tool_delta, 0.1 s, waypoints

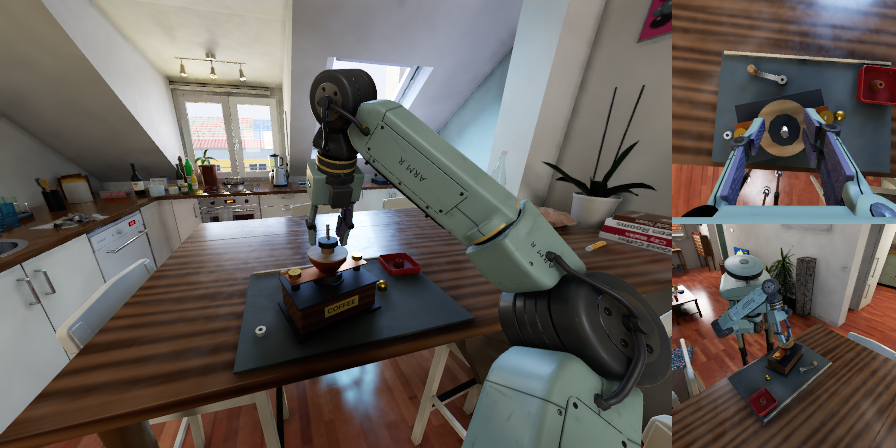R -17 168 423, -11 93 36, 95 -1 32, 49. Base. Head 13 19. Camera 352, 0 32 95, 100 0 0

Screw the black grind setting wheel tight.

R500500501530501427500 B500500500 E498500
